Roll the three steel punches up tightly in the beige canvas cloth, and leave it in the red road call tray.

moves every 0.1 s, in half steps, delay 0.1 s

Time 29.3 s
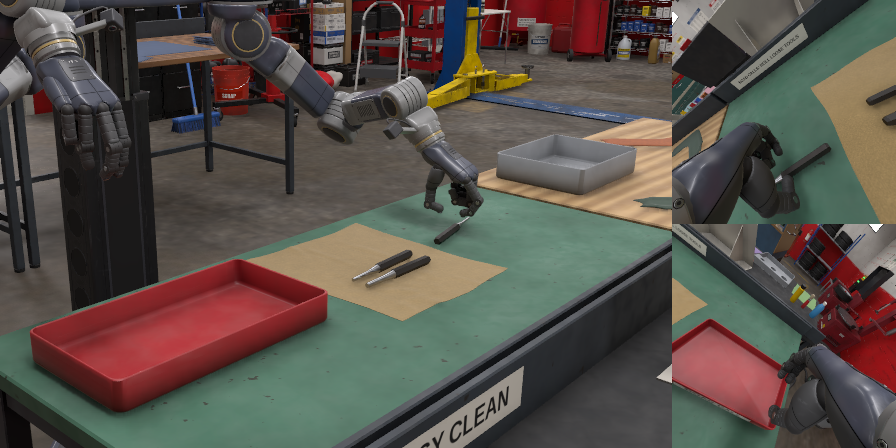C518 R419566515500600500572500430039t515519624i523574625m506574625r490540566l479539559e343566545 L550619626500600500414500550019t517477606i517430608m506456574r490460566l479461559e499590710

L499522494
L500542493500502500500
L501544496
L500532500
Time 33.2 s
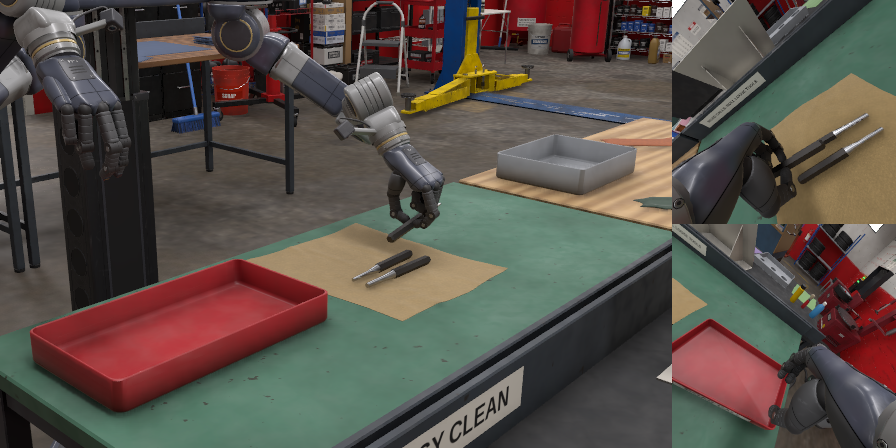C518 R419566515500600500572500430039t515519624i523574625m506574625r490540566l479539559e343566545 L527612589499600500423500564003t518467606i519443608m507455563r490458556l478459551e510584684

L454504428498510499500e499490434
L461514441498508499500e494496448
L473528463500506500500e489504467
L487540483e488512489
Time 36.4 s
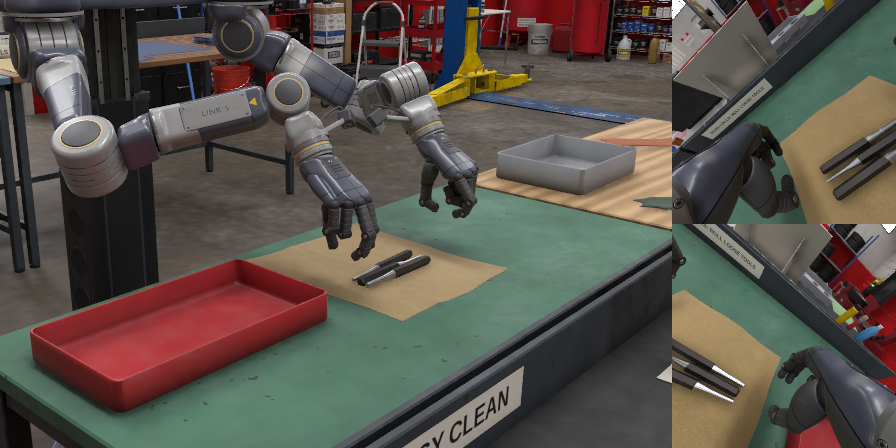C518 R501607551499600500572501430039t515519624i523574625m506574625r490540566l479539559e406572549 L542608591500600500429500570018t517476606i517430608m507456574r490460566l479461560e513579685

R504502505
hold
hold
hold
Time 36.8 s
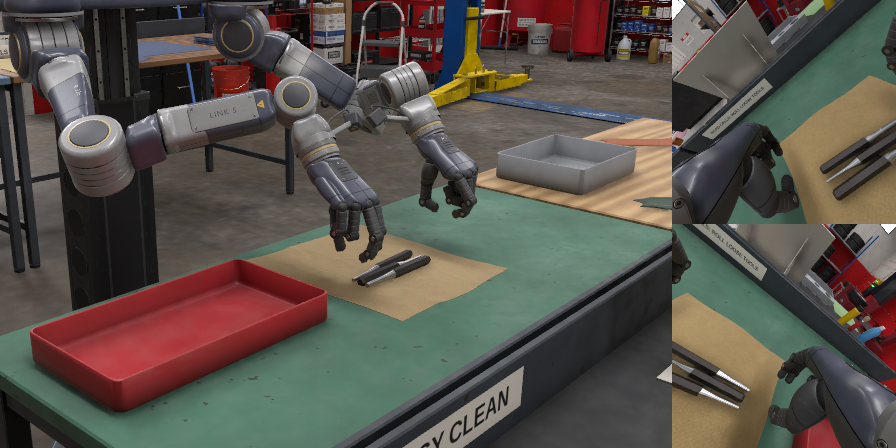C518 R503607552500600500572500430039t515519624i523574625m506574625r490540566l479539559e408572550 L542608591500600500428500570018t517476606i517430608m507456574r490460566l479461560e513579685

hold
R498498499
hold
hold
R497498500
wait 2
Lt500502504i500496506m499500505
Lt501511514i501485515m499496523
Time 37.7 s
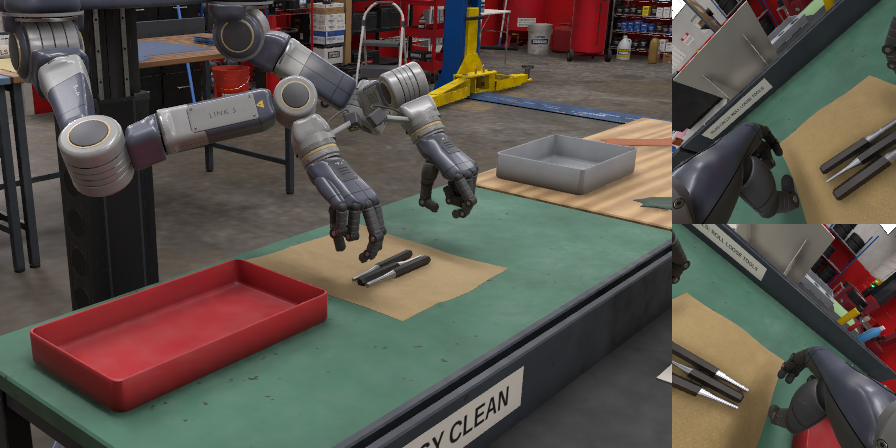C518 R503607551500600500572500430039t515519624i523574625m506574625r490540566l479539559e408572550 L542608591500600500428500570018t517476606i517430608m507456574r490460566l479461560e513579685

Lt502524517i504473516m498473543
Lt501530511i506472508m499448543
Lt498523503i506485501m500450524
Li503494500m503465506
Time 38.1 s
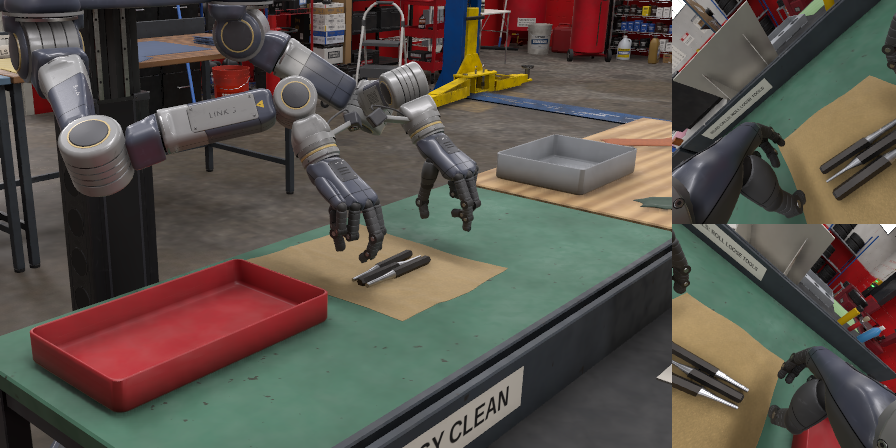C518 R503607551500600500572500430039t515519624i523574625m506574625r490540566l479539559e408572550 L542608591500600500428500570069t519500624i520401625m504430619r490460566l479461560e513579685

Lt497505499i501497500m502484500
hold
hold
R508504493 L506504495t500497501i500504501m500504500
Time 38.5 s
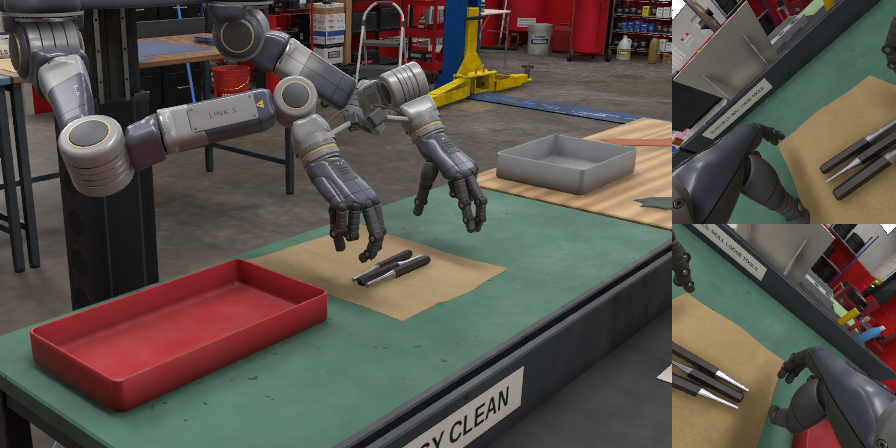C518 R503607552500600500572500430039t515519624i523574625m506574625r490540566l479539559e408572550 L542608591500600500428500570096t515512623i523395625m506395626r490460566l479461560e513579685

R518510486 L516508489t500489501i500511500m500511499
R522512484 L520510487t500489501m500511500
R521512485 L520512487502500501500t500488500i501507499m500512500
R519510484e515492506 L518512489t500489500i501510499m500512500
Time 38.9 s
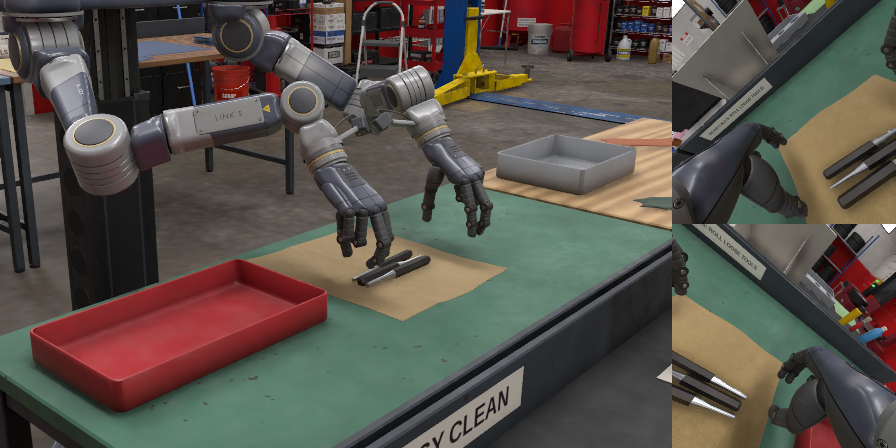C518 R506609549500600500572500430039t515519624i523574625m506574625r490540566l479539559e410572551 L545609589500600500429500570082t515502625i523407626m506404625r490460566l479461560e513579683

R521510485e518488506 L517510487t500488500i500512500m500512500
R521510485 L518510489t500487500i500512500m500512500
R522512484 L520512487t500489500i500505500m500507500
R521512485 L517514487500500500500t500497500i500505500m500505500
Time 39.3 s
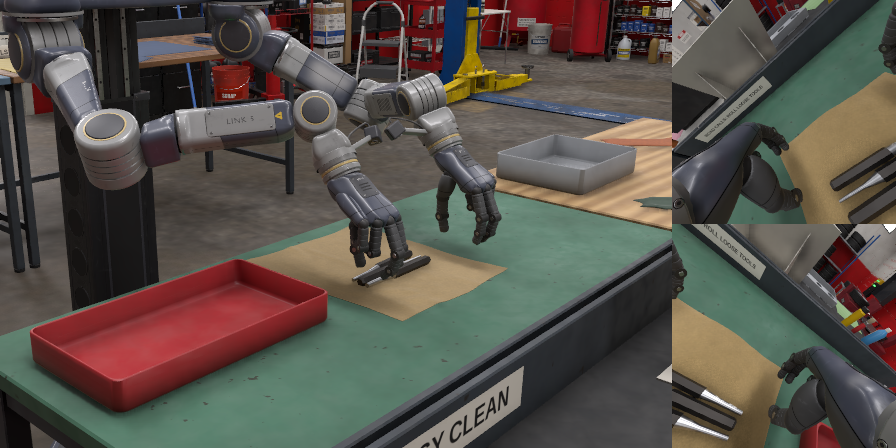C518 R511612545500600500572500430039t515519624i523574625m506574625r490540566l479539559e414570552 L549612586499600501428499570054t515488624i524420625m506419625r490460566l479461560e513578680

R518514486500502500500 L513516490t500498500i500504500m500504500
R514520488 L510520493t500501500i500501500m500501500
R509524492 L506524495t500494499i500502500m500503499r500500499l500500499
R504528495 L501526498500500500500t500499500i500501500m500501500l500499500e498502496
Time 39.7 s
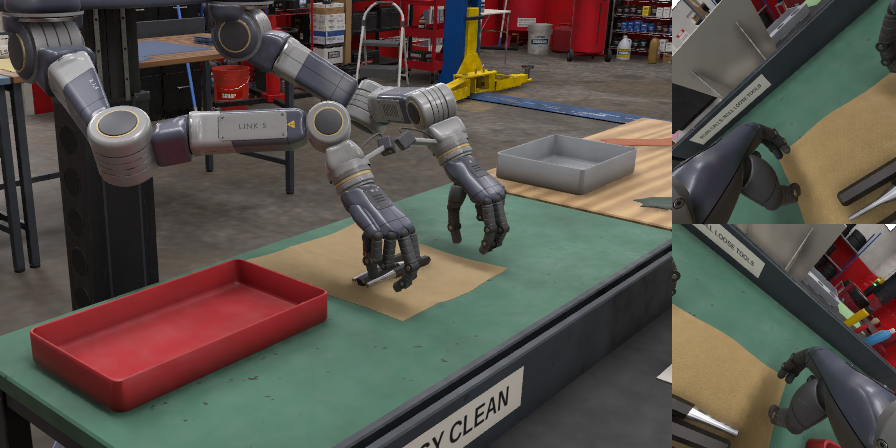C518 R516616542499600500571501430039t515519624i523574625m506574625r490540566l479539559e417569555 L553616584499600501428499570044t515483625i524425625m506425625r490460566l479461560e513578677

R501528498 L500526500t500494499i500504499m500504499r500500499l500500499
R497526500 L499524502t500500501i500501500m500499500r500500501l500500501
R497524500 L497522500t500501500r500500501
R497514500 L497512500t500502500
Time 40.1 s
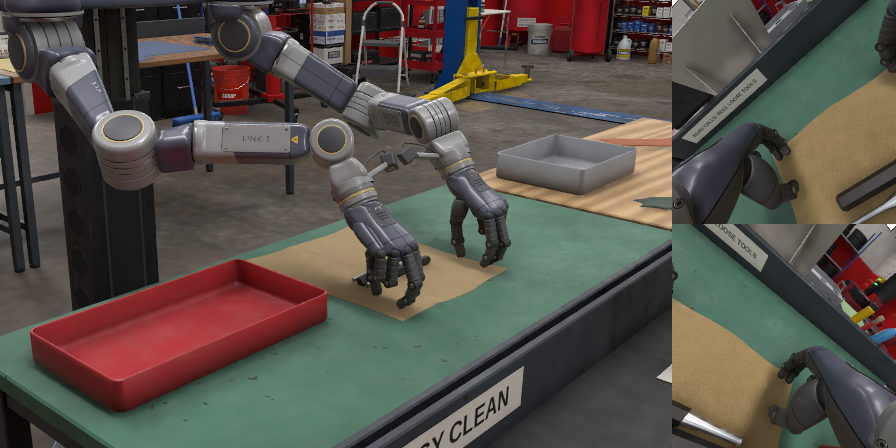C518 R516622541499600500571501430039t515519624i523574625m506574625r490540566l479539559e418572556 L554622583499600501429499570037t515479624i524427625m506427625r490460566l479461559e512579677

L497504500i500499500
hold
hold
R496504502t500504500i500496500m500496500 L495504504t500495500i500504500m500504500
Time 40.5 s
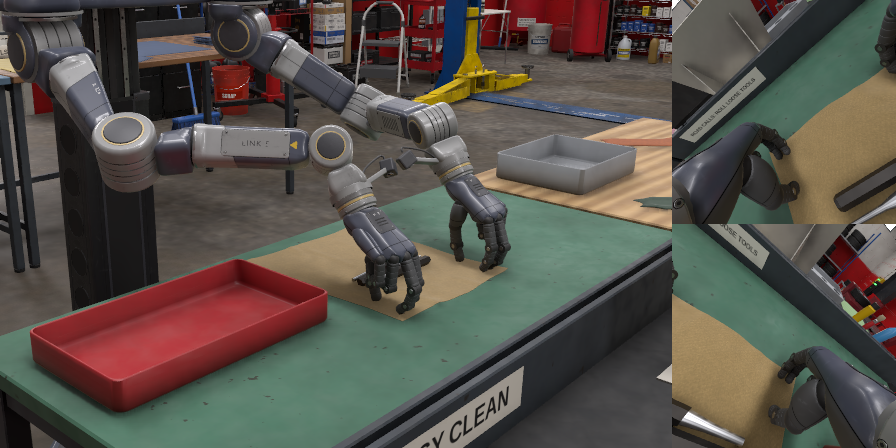C518 R516624541500600500571500430039t515519624i523574625m506574625r490540566l479539559e418572557 L554623583499600500428499570040t515481624i524427625m506426625r490460567l479461560e512580677

R494504505 L494504505
R491504506t500504500m500496500 L492504507m500504500
R491504506t500504500i500497500m500496500 L492504507t500496500i500503500m500504500
R491504506i500497500m500496500 L492504507t500497500i500503500
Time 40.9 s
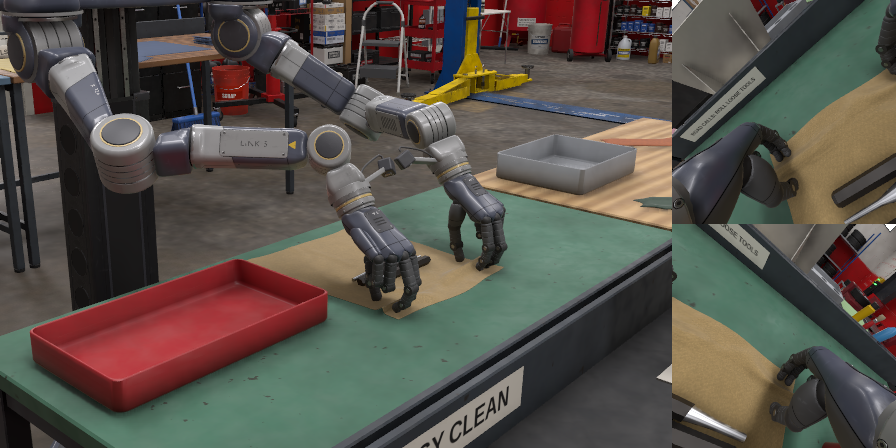C518 R516624542500600500571500430031t515524624i523570625m506570625r490540566l479539559e417573557 L553623584499600500429499570031t515476624i524431625m506430625r490460567l479461560e511580678

R491504506t500503500i500497500m500496500 L492504507t500497501i500503501m500504501
R491504506t500502501i500497501m500496501 L492504507t500497501i500503501m500504501
R491504506t500502501i500497501m500496501 L492504507t500496500i500504500m500504500
R492506504t500503500i500496500m500495500 L490506507t500495500i500506500m500505500
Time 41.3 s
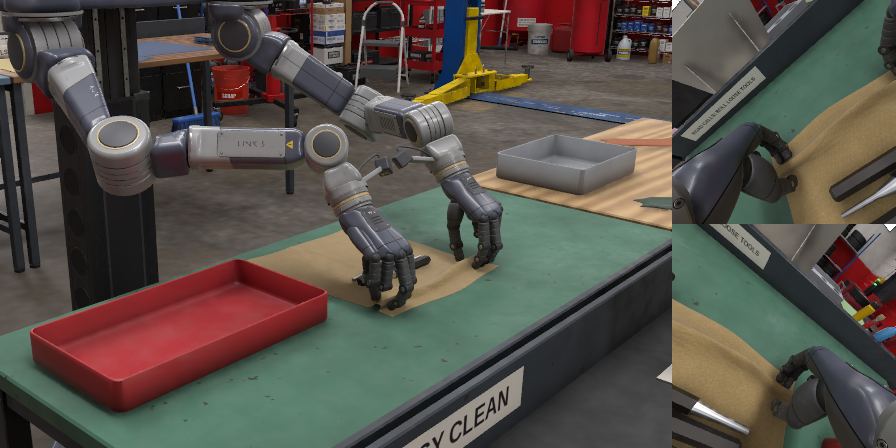C518 R515623543500600500571500430022t515528624i523566625m506565625r490540566l479539559e416573556 L552623585499600500429500570021t516471625i524435626m506435625r490460567l479461560e511581679

R491506506t500505500i500494500m500494500 L490506507t499495500i500505500m500505500
R491506506m500495500 L492506507t500496500i500505500m500505500
R491506506t500504500i500495500m500495500 L492506507t500496500i500505500m500505500
R491506506t500504500i501495500m500495500 L492506507t500496500i500505500m500505500
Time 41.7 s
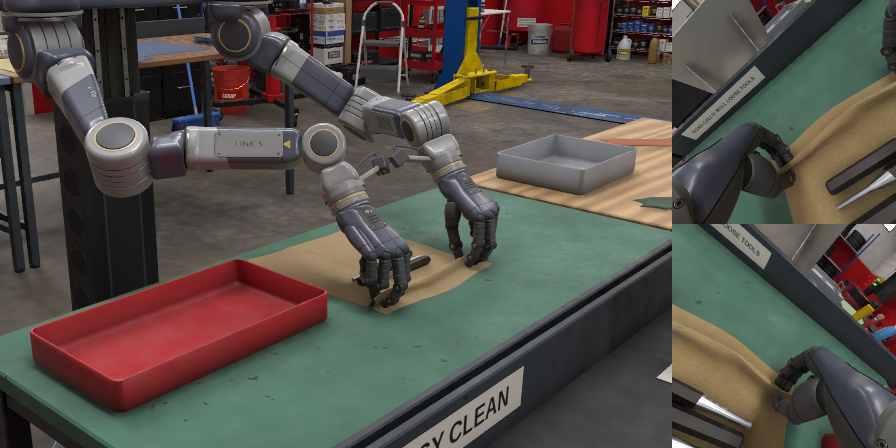C518 R514623544500600500571500430010t515533624i523559625m506558625r490540566l479539559e415574556 L551623586499600500429500570008t515465624i524442625m506442625r490460567l479461560e511582680

R491506506t500504500i501495500m500495500 L492506507t500496500i500505500m500505500
Rt500503500i500496500m500495500 Lt500496500i500505500m500505500
Rt500503500i500496500m500495500 Lt500496500i500505500m500505500
Rt500504500i500496500m500495500 Lt500495500i500505499m500505500
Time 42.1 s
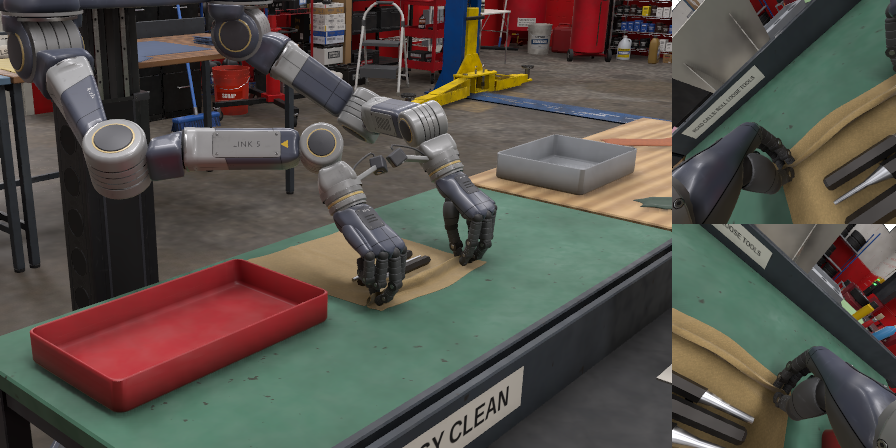C518 R513623545500600500571500430000t515538624i524553625m506552625r490540566l479539559e415575556 L550623587499600500429500570000t515460625i524448626m506447625r490460567l479461560e510582681

Rt500504500i500496500m500495500 Lt500499500i500505499m500506500
Rt500502500i500495499m500499500 Lt500490497i498506498m499505498r500500499l500500499
Rt501511496i498495498m500495497 Lt501480492i497510496m499508495r500500497l501500497
Rt501520493i497491497m499490495r500500497l501500498 Lt502472488i496512495m498511493
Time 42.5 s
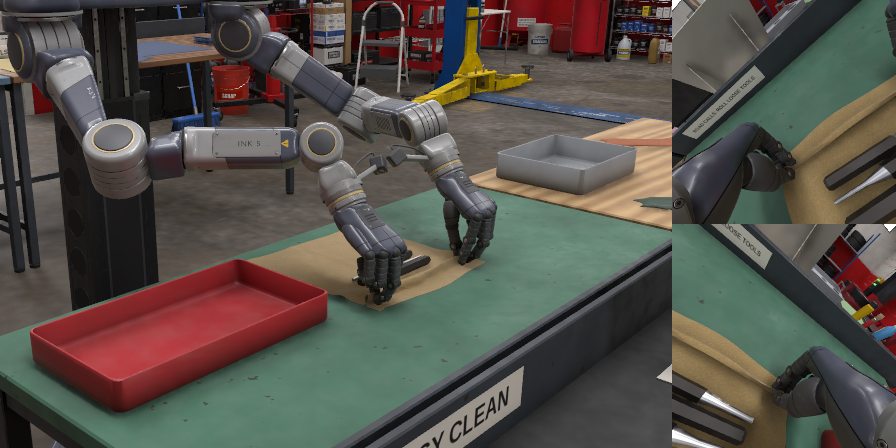C518 R513623545500600500571500430000t515538625i525550626m506549626r490540566l479539559e415575556 L550623587499600500429499570000t515462626i524450626m506450626r490460566l479461559e510582681

R497508500t502526489i496488495m498487493 Lr500500497l501500497
Rr500500497l501500497 Lr500500497l501500497
Rr500500497 Lr500500497
Rt502526489r500500497l501500497 Lr500500497l500500498
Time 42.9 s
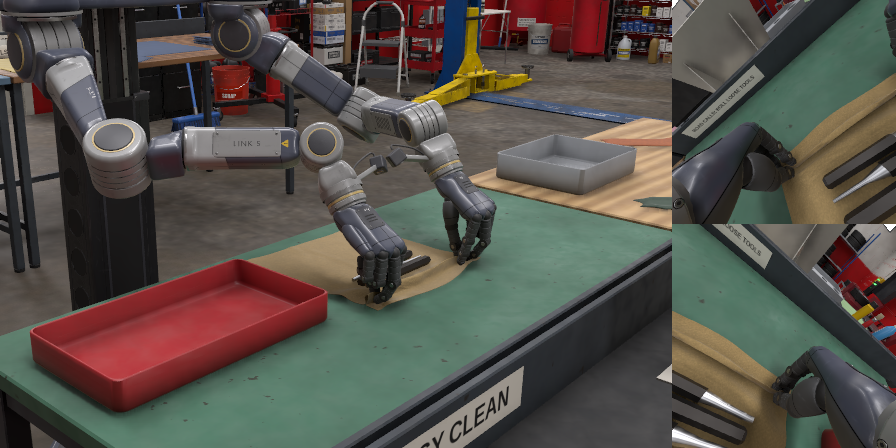C518 R513623545500600500571500430000t515538625i525549625m508549626r490540562l479539556e415575556 L550623587499600500429499570000t516459625i525450626m502453624r490460562l479461555e510582681

R496504502r500500497 L499502502r500500497l500500498
R492490504500500500500r500500497l500500498 L495490504l500500498
R485474506l500500498e491488486 L488472509r500499498l500499498
R478458513r499501498l500501498 L479458515498500499500
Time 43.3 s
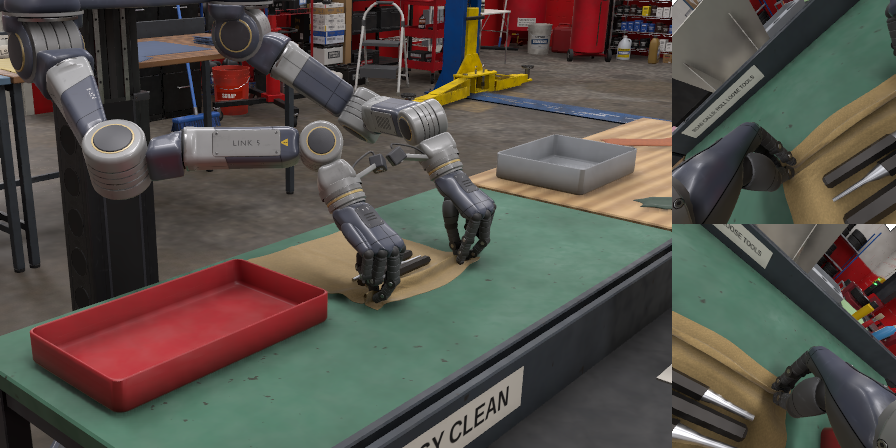C518 R512622546500600500571500430000t516538625i525549625m508549626r491539559l479539554e414575555 L549622587499600501429498570000t516459625i525449626m502453624r491460559l479461553e511582681

R469454519498500499500 L473454520r499499498l500499499
R461466526l500501499 L464464525r499499499l500499499e501498523
R456480529r500502499l500501499 L459478529e497502528
R455494531 L456494529r500498499l500499499e490512527
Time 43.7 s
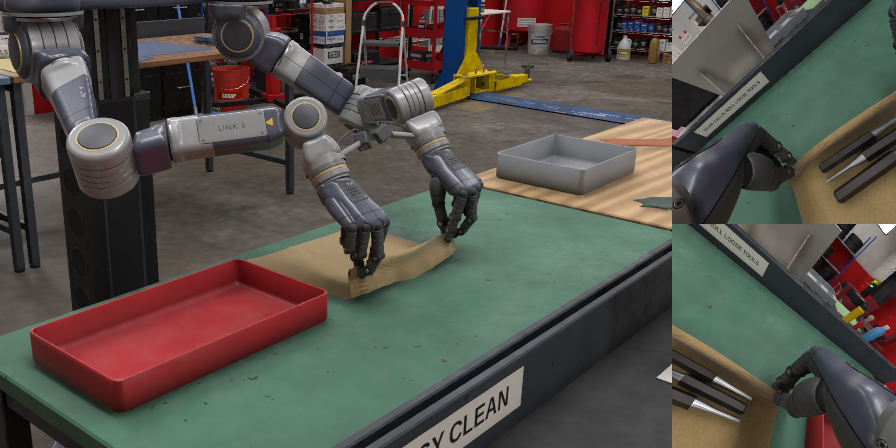C518 R506614550501600499571499430000t516538625i525549625m508549626r490540557l479540552e410573552 L543614592500600500429500570000t516459625i525449626m502453624r490459557l478459551e511582686

R456504532l500501499 L457506531500500500500e484520528
R458516533r500502499 L459516532e480524530
R459524535 L462522534
R463526533 L465524531
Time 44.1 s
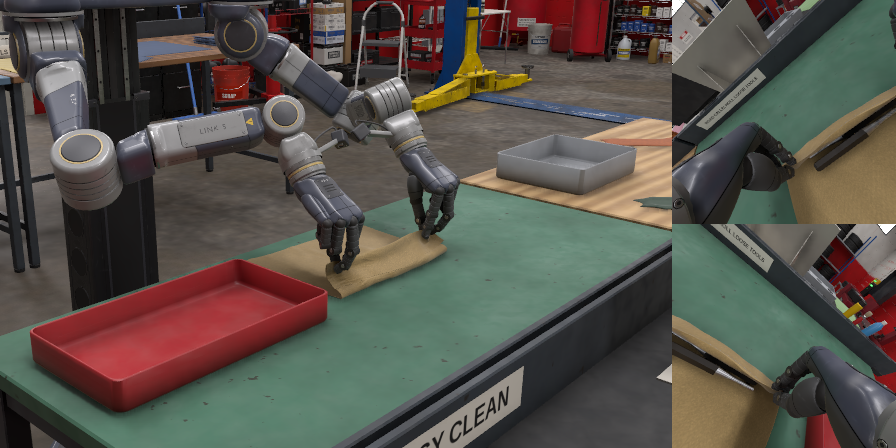C518 R497616558501600499571499430000t516538625i525549625m508549626r490543556l478542551e404577551 L535616599500600500428500570000t516459625i525449626m502453624r490457556l478458551e508586693

R467524531 L467524528
R472520524 L475522524
R480518517 L483516517
R488510509 L488508509
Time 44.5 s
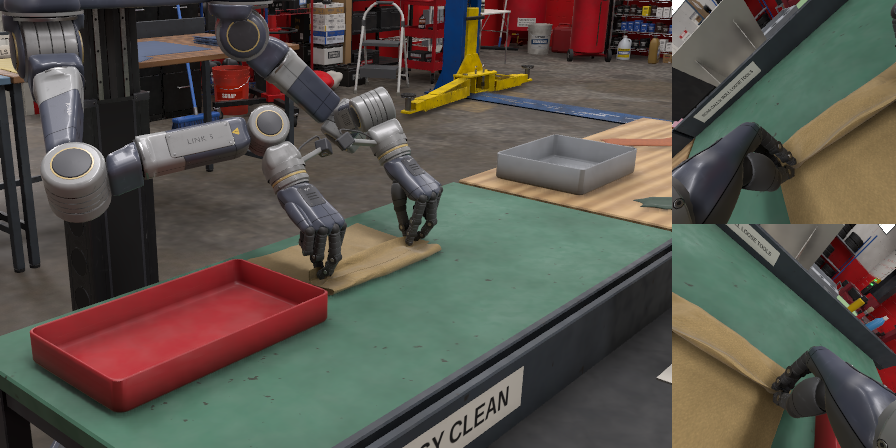C518 R491621564500600499571499430000t516538625i525549625m508549626r490543556l478542551e400583552 L529621605500600500428500570000t516459625i525449626m502453624r490457556l478458551e502592699

hold
hold
hold
Rt502521492i497493497m498492495r500499501l500500501 Lt501480491i496509496m503505496r500500501l500500501
Rt500504497i500509502m499506499r500498504 Lt500498498i498496500m503493500r500500503l501501503
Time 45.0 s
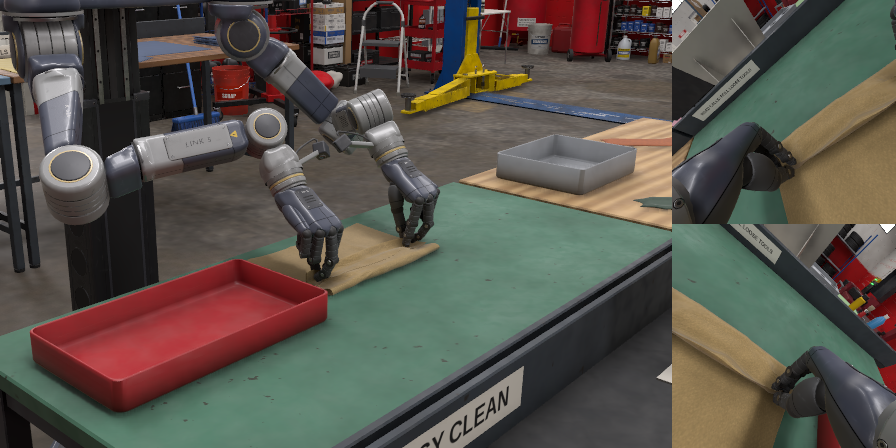C518 R490622564500600499571499430000t516538625i525549625m508549626r490543556l478542551e399584552 L528622605499600500428500570000t516459625i525449626m502453624r490457556l478458551e501593700

Rt499486499i501520501m500518500r500497508l501498504 Lt499516500i500482500m502480501r500502507l501502507
R498498499t499480500i499522500m500519500r500499505l501498507 Lt498523500i501480499m501480501r500502508l500502505
Rt499480501m499519500r500500503 Lt498521500i499484499m501481501
Rt500491500i499508499m499510500r500500502 Lt499510500i499492499r500501503l500500502
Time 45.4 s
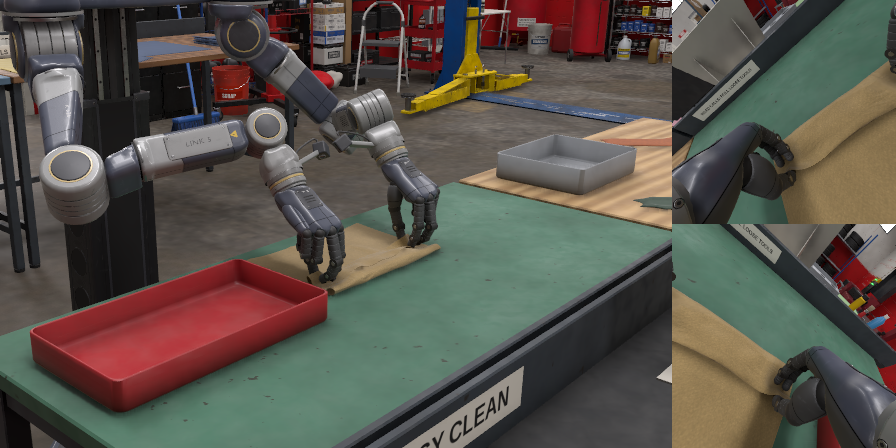C518 R490622564500600499571499430022t515528624i525566626m508564625r490540562l479540555e399584552 L528622605499600500428500570022t516471624i525434626m505435625r490459563l479460556e501593700

Rr500499503l500500502 Lt500503500i499497500
Rr500500502 Lm500499500
Rr500500502 Ll501500501
hold
Ll500500501
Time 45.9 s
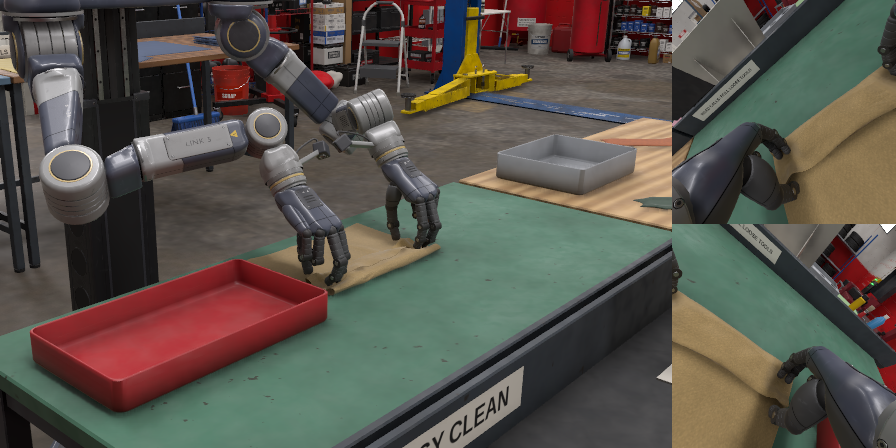C518 R490622564500600499571499430040t515519624i524574625m507574625r490540566l479539559e399584552 L528622605499600500428500570041t515481624i524426625m506425625r490460566l479461559e501593700

R497496500 L497496500
R496484502 L497484500
R495466504e506484492 L496468502
R484456515e504484491 L485456514
R467454531e499490492 L470452527
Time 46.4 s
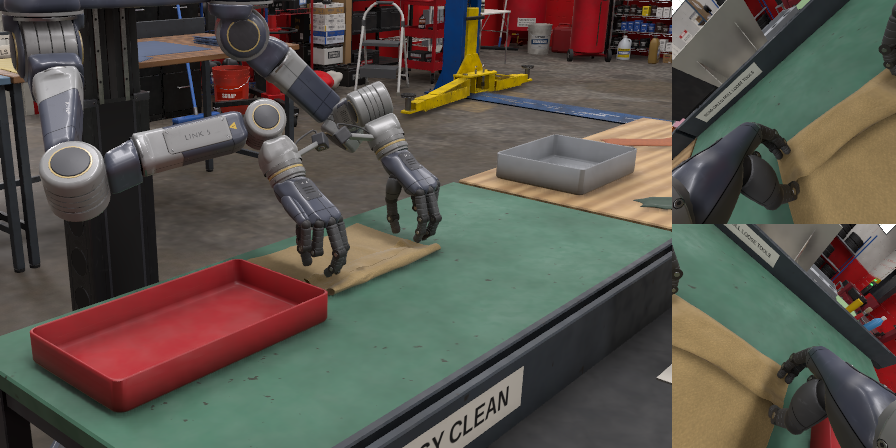C518 R489617565500600499571499430040t515519624i524574625m507574625r490540566l479539559e399582551 L528617606500600500428500570041t515481624i524426625m506425625r490460566l478461559e502591699

R453466543e492502497 L457464541e495498526
R445488551e486512502 L447486548e479510535
R446502550e485518506 L448500546e469518535
R453504543e488516506 L456502539e467516531
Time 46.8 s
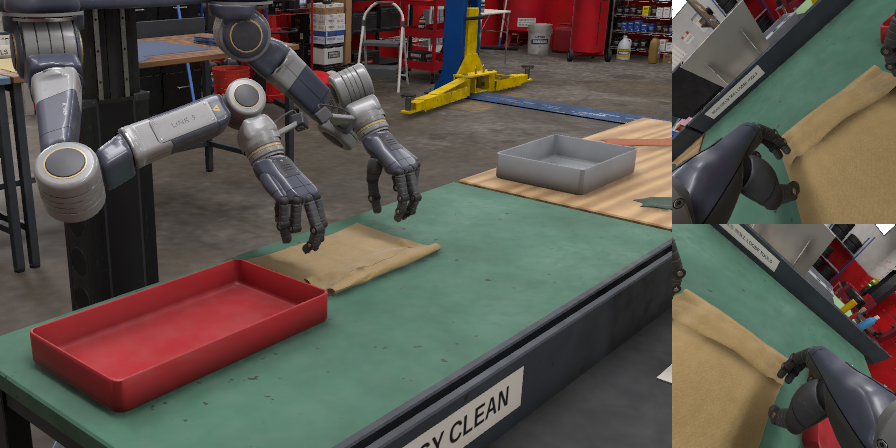C518 R479612575501600499571499430040t515519624i524574625m507574625r490540566l479539559e398582551 L518612615500600499428500570041t515481624i524426625m506425625r490460566l478461559e500592705

R469502529 L470502527
R486502512
hold
hold
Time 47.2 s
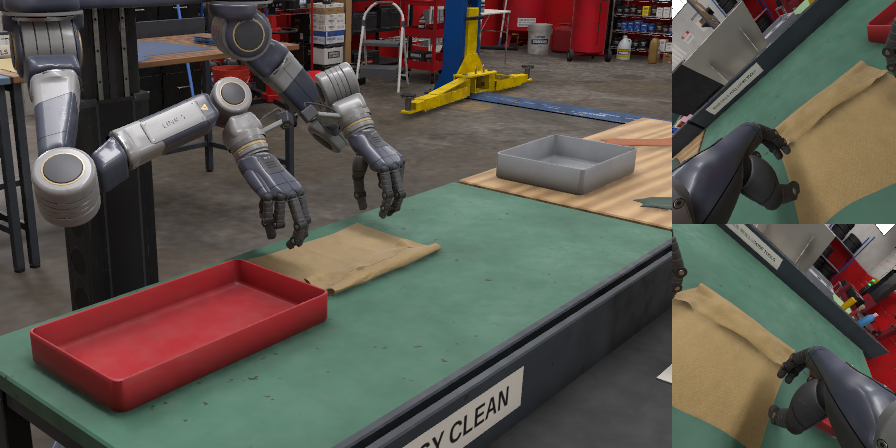C518 R474613580500600499571499430040t515519624i524574625m507574625r490540566l479539559e396585552 L513612620500600500428500570041t515481624i524426625m506425625r490460566l478461559e495594710

hold
hold
R485510521 L482510524
R474524538 L469524542
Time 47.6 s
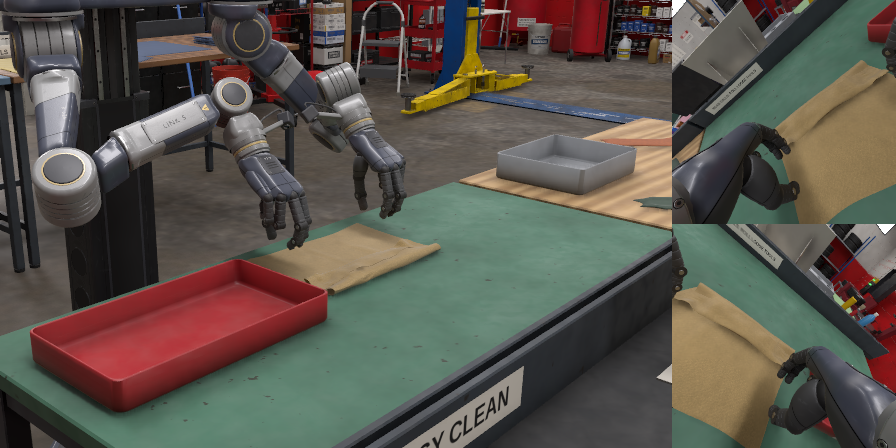C518 R474613580500600499571499430040t515519624i524574625m507574625r490540566l479539559e396585552 L513612620500600500429500570040t515481624i524426625m506425625r490460566l478461559e495594710

R475536537 L470534537
R483542523e486518509 L479540525
R491540508e485512504 L489540512
R497530500 L496532502
